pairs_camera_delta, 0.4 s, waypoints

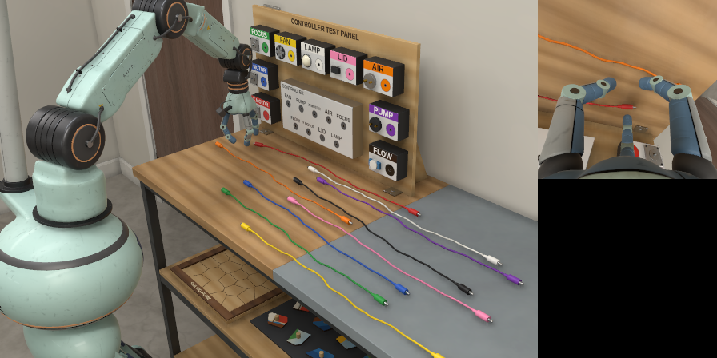R -77 -121 1938, 6 89 46, -45 -38 81, 64, tips 0 -27 147, 24 14 147, -58 33 150. Base. Camera 828, -7 -89 -45

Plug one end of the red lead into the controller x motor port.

position x=+0 y=+0 z=+0 grip=-24 thumb thumb_x=+0 thumb_y=+0 thumb_z=+0 index index_x=+0 index_y=+0 index_z=+0 middle middle_x=+32 middle_y=-18 middle_z=-1 | base forward=+0 left=+0 turn_left=+0.0
